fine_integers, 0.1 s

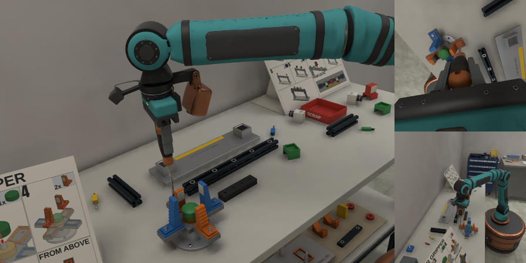R 520 629 221, 0 0 -100, 98 -21 0, 31. Camera -116 944 620, 75 -47 -47, -57 -81 -9
52003,62887,22128,24450,19685,-36,3148

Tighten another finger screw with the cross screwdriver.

51871,62837,22263,17511,26048,-44,2184
